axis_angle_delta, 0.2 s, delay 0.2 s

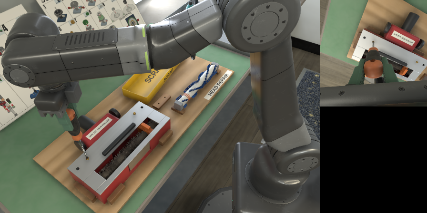R 609 84 1121, 0 0 -100, 8 -100 0, 31. Base. Camera 306 434 1600, 15 -66 -74, -98 -19 -3

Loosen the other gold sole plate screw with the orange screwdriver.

position: 0.1 0.1 0.5; rotation: 0.00 0.01 -1.00 9.6; gripper: 2.2
base: 0.0 0.0 0.0
